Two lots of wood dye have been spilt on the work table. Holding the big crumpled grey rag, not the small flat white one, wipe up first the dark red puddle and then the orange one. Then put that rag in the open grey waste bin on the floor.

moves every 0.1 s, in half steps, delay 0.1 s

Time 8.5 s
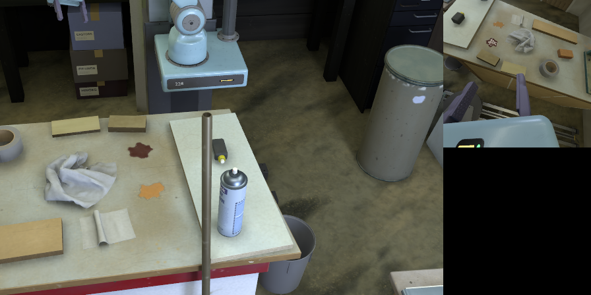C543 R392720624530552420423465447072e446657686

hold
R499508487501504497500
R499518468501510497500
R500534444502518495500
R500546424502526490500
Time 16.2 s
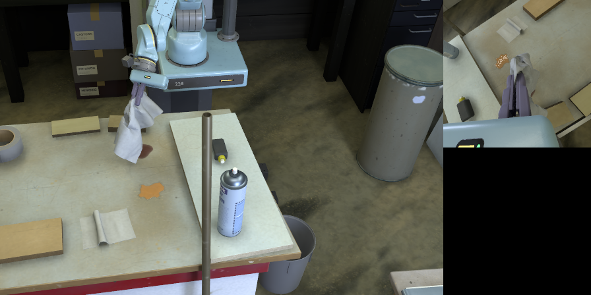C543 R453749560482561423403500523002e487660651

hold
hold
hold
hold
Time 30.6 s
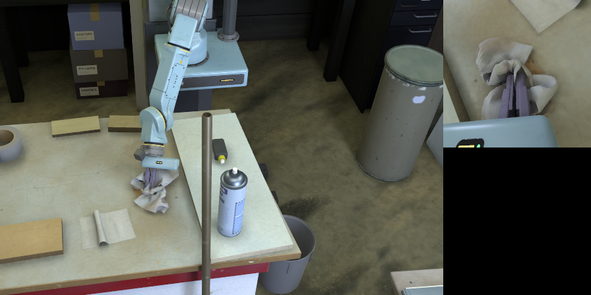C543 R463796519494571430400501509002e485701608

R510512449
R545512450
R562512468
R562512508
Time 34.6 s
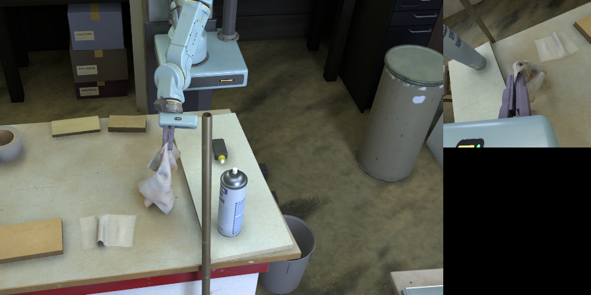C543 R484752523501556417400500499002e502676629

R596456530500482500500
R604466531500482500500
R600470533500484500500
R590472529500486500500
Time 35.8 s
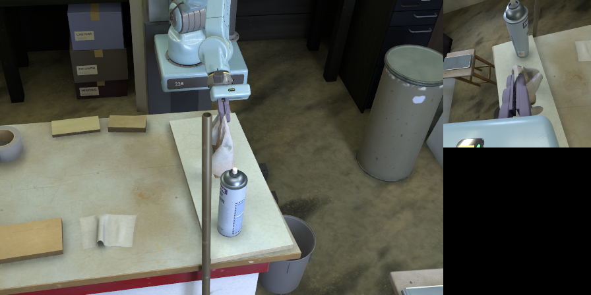C543 R518740534516556419402500480002e508667644

R500500500
hold
hold
hold
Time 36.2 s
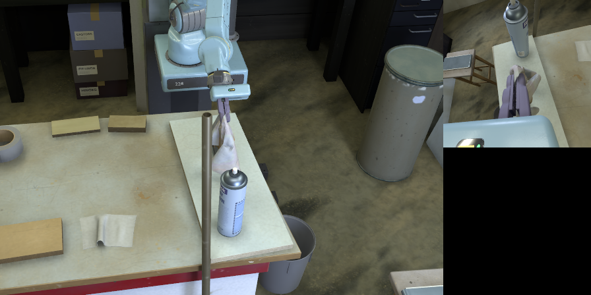C543 R518740534516556419402500480002e508667644

hold
hold
hold
hold
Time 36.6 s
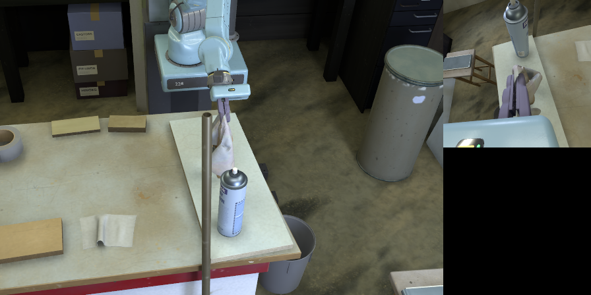C543 R518740534516556419402500480002e508667644

hold
hold
hold
hold
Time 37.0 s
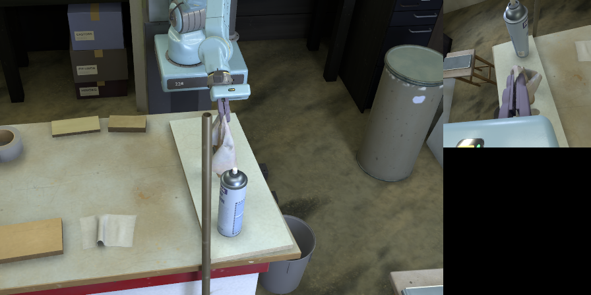C543 R518740534516556419402500480002e508667644

hold
hold
hold
hold
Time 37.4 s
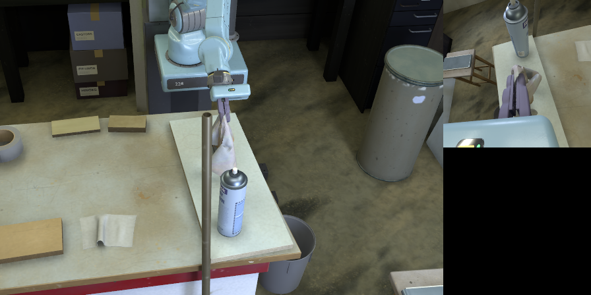C543 R518740534516556419402500480002e508667644

hold
hold
hold
hold
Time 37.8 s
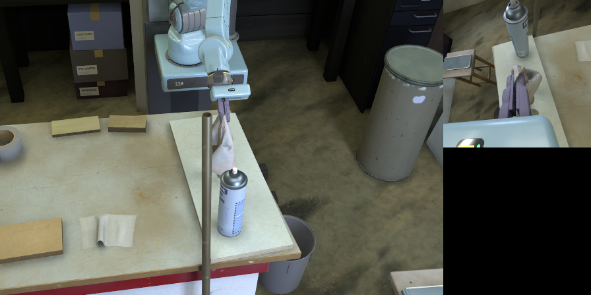C543 R518740534516556419402500480002e508667644

hold
hold
hold
hold
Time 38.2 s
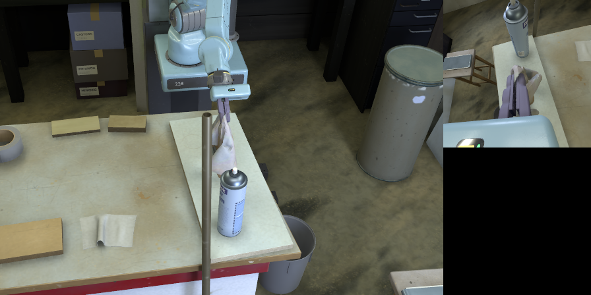C543 R518740534516556419402500480002e508667644

hold
hold
hold
hold
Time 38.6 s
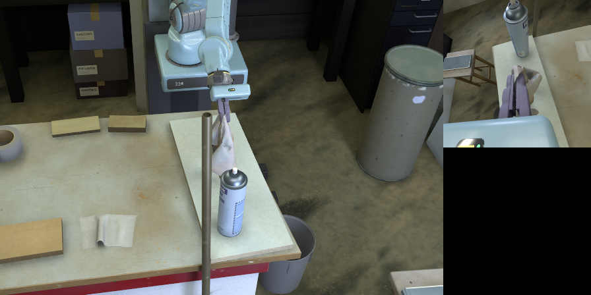C543 R518740534516556419402500480002e508667644

hold
hold
hold
hold
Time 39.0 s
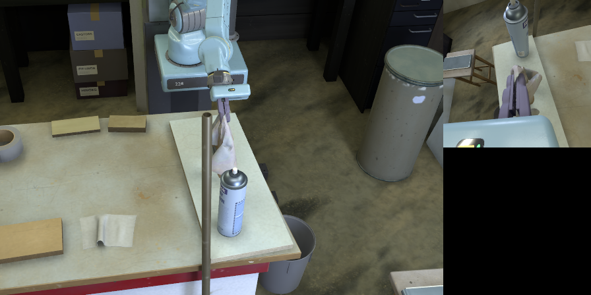C543 R518740534516556419402500480002e508667644

hold
hold
hold
hold
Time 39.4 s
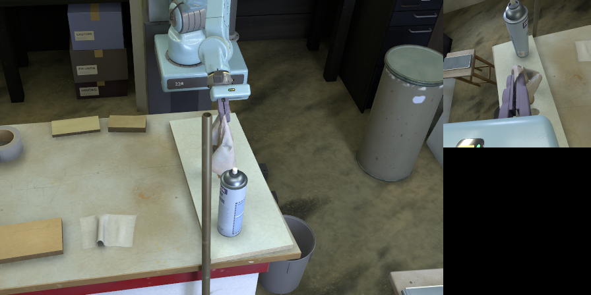C543 R518740534516556419402500480002e508667644

hold
hold
hold
hold
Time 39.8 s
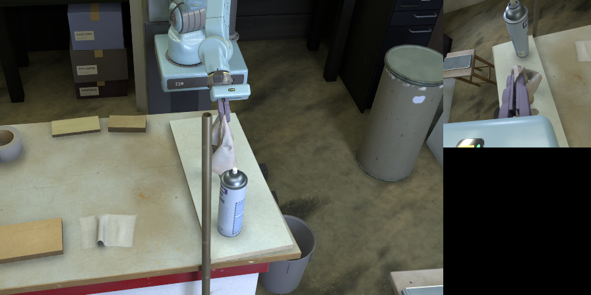C543 R518740534516556419402500480002e508667644

hold
hold
hold
hold
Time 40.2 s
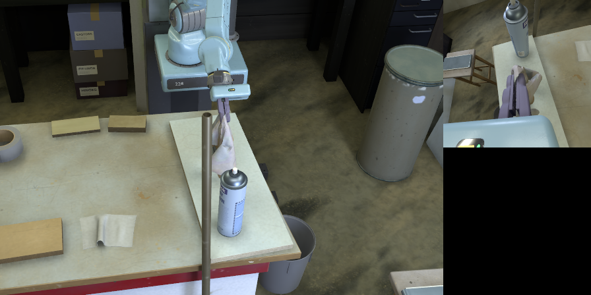C543 R518740534516556419402500480002e508667644

hold
hold
hold
hold
